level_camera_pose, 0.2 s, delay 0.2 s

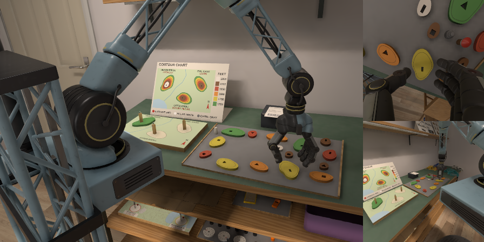R 336 591 908, 0 100 0, 100 0 -6, 60, tips 0 -43 176, 30 40 178, 0 40 178, -30 40 178. Base. Camera 661, -4 42 91, 100 9 0
R584648477500600500600500494060t500500500i500500500m500500500r500500500 B500500500

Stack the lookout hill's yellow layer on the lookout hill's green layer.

R584655477500600500600500493054t500503500i500499500m500499500r500498500
